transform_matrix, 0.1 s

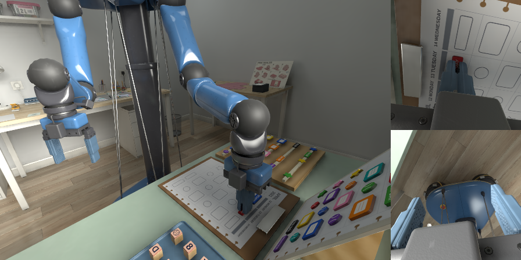R 499 -27 117, 0 0 -100, 0 -100 0, 94. L 584 425 20, 0 0 -100, -71 -71 -1, 4. Base. Camera 936 339 362, -93 -6 -37, -5 100 -5
right matrix: 1.000 0.000 0.000 0.499 0.000 -1.000 0.000 -0.027 0.000 0.000 -1.000 0.117; gripper: 0.094
left matrix: 0.707 -0.707 0.003 0.584 -0.707 -0.707 0.004 0.425 -0.001 -0.005 -1.000 0.020; gripper: 0.004
base: 0.000 0.000 0.000

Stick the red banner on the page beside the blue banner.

right matrix: 1.000 0.000 0.000 0.500 0.000 -1.000 0.000 -0.027 0.000 0.000 -1.000 0.117
left matrix: 0.707 -0.707 0.001 0.584 -0.707 -0.707 0.004 0.425 -0.002 -0.003 -1.000 0.027; gripper: 0.007
